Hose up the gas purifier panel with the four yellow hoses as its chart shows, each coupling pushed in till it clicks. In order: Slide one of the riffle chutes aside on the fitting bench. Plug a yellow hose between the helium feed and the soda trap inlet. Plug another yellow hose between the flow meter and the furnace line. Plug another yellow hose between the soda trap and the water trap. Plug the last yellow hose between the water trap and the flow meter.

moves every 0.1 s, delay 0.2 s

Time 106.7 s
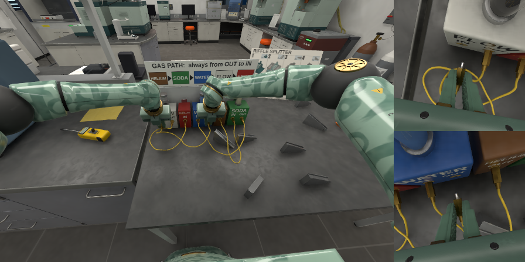C546 R512605368498595530600500506011e571530313 L457607364498595531600500507011e409535298

hold
hold
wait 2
R500501504
R501503508501500499500
R501505510
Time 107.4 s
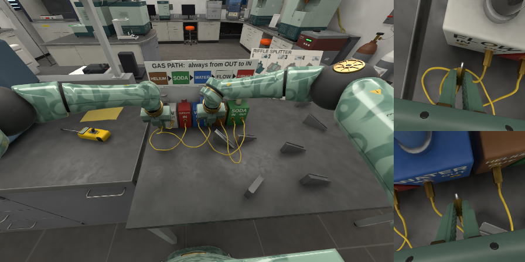C546 R512606368498595530600500506011e571531313 L457608364498595531600500507011e410535298

R501506510
R501506507
R500506504
R500504503
R500501504
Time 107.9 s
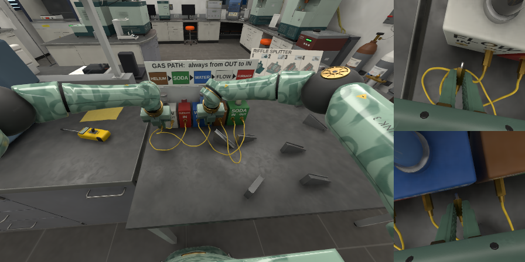C546 R513609373499595531600499506011e568534313 L457608364498595531600500507011e410535298

R500499507
R499499508
R499500510
R499500513502500500500
R499500516
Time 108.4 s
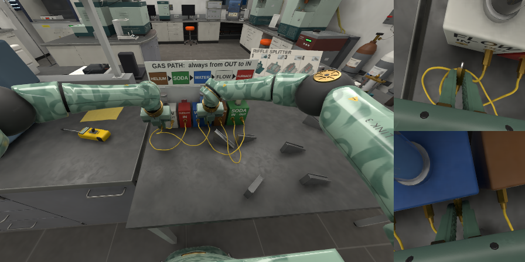C546 R513610376499595530600499506011e565536314 L457607364498595531600500507011e409535299

R500501518504500501500 L500501502
R500501515
hold
hold
R500500510503500500500
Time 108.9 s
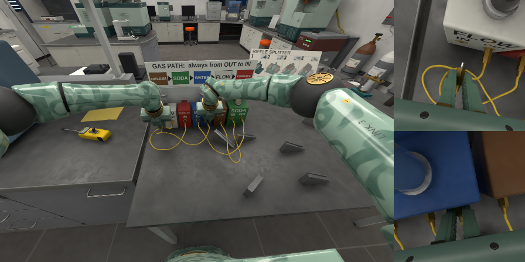C545 R512610378498596529600500506011e563537315 L457607365498595531600500507011e409535300

R500500506502500500500
R500500502
R500500499501500500500
R500500498
R500500498500500500500
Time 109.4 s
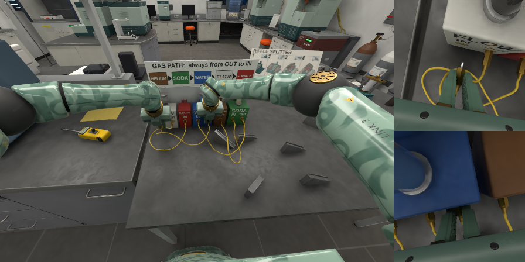C546 R513610377499596530600500506011e564536314 L457607364498595531600500507011e410535299

hold
hold
R500500499500500500508 L499500503499501500500
R500500499500500500511 L497502507
L496504509
R500498500 L497506509
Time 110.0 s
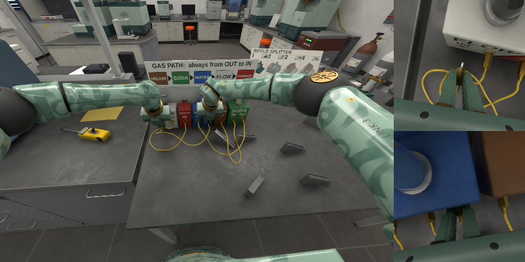C546 R513610377499595530600499506022e564536314 L456608365498595530600500506011e410536299

R500492498 L498507506
R500485495 L498506504
R502477490 L499502503
R504470485 L500500504
R507467478 L500500506
